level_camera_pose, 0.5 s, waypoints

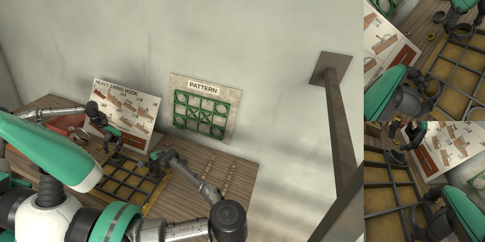R -72 802 746, -7 99 8, -34 -10 94, 56, tips 15 10 124, 24 80 125, 6 81 125, -10 43 55, -22 42 51. L -280 768 830, -14 94 -33, -79 -30 -53, 27, tips 15 -25 125, 24 -66 126, 6 -68 126, -10 -40 66, -22 -39 60. Base. Camera 851, 4 57 82, 100 -6 0
R482701437493599508466490594056t500500500i500500500m500500500r500500500l500500500 L430692457486594467421470447027t500500500i500500500m500500500r500500500l500500500 B500500500

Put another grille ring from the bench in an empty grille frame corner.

R483702436496599513466486593041t500529495i499485498m500485497l501499501 L430692457486593467421470447013t500493498i499504499m500505499r500500499l501499499
